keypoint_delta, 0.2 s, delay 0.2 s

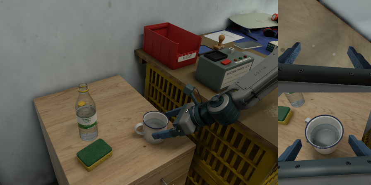R 105 498 526, -68 64 35, 46 0 89, 110. L 255 131 -481, -37 89 -25, -85 -22 48, 110. Camera 569, 3 58 82, 100 -5 0

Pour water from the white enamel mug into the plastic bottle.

R476528513 L500500500501500500501500500
